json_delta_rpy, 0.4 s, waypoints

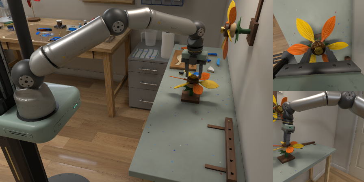R 641 384 133, 7 5 -100, 99 -15 6, 50. Camera 638 -639 658, -23 82 -53, 97 26 -1

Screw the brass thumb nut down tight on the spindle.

{"arm": {"position": {"x": -3.6, "y": -2.3, "z": 16.2}, "rotation": {"roll": 0.5, "pitch": -1.0, "yaw": 0.0}}}
